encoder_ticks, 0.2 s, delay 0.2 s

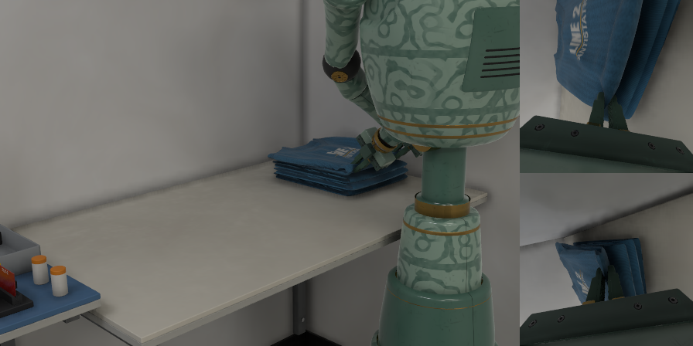R joints 6 18 -27 75 17 -28 107, 479 -205 87, 72 19 -67, -63 -22 -74, 7. L joints 44 -13 -118 47 32 -84 61, 421 -29 84, 72 19 -67, -63 -22 -74, 9. Torso joints 557. Base. Camera -1266 1029 614, 88 -39 -27, -41 -91 -2
2116,2258,1740,2898,2240,1727,3267,7,2545,1897,706,2582,2412,1093,2743,9,557,0,0,2048

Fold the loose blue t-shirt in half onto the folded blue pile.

2106,2261,1742,2904,2238,1730,3266,4,2538,1894,706,2581,2410,1086,2747,6,557,0,0,2048
